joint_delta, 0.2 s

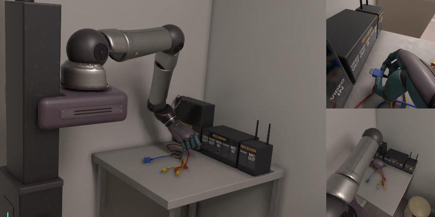R joints -12 85 31 69 86 -74 8, 624 148 35, 50 -5 -87, -5 -100 2, 6, tips 20 32 107, 18 63 108, 6 45 62, -10 43 55, -22 42 50. Torso joints 830. Base. Camera -484 -1042 556, 60 77 -22, 79 -60 7

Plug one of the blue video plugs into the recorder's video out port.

R499517508452517497458494t500513493i502488494m500500500r500500500l500500500
